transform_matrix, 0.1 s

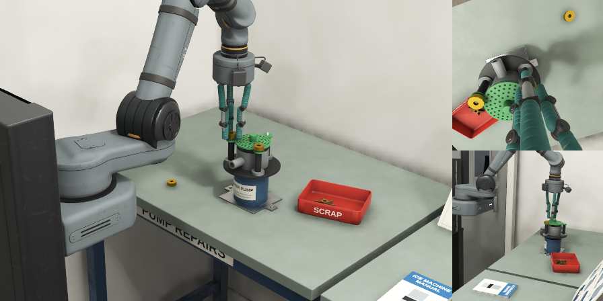R 557 58 181, -1 1 -100, -42 91 1, 23. Base. Camera -686 -1116 912, 66 63 -42, 70 -72 2
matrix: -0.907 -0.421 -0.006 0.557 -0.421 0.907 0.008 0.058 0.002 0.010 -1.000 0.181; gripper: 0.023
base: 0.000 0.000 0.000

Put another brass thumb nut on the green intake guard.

matrix: -0.657 -0.754 -0.009 0.557 -0.754 0.657 0.005 0.058 0.002 0.010 -1.000 0.181; gripper: 0.034
